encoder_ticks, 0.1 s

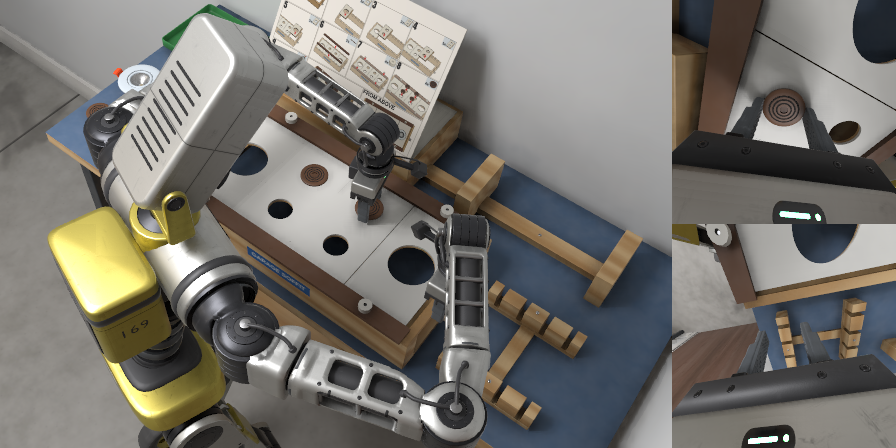R joints 90 59 -85 110 -88 95 -60, 414 -253 1032, 0 0 -100, 93 37 0, 45. L joints 90 18 -98 88 -90 82 12, 457 33 966, 0 1 -100, -84 -54 0, 56. Torso joints 462. Base. Camera -150 -693 2208, 34 47 -81, 84 -55 3
3074,2716,1078,3305,1044,3126,1367,45,3075,2248,934,3044,1029,2986,2189,56,462,0,0,2048

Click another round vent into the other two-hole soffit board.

3074,2715,1078,3305,1044,3126,1367,45,3074,2248,933,3043,1029,2985,2188,42,462,0,0,2048
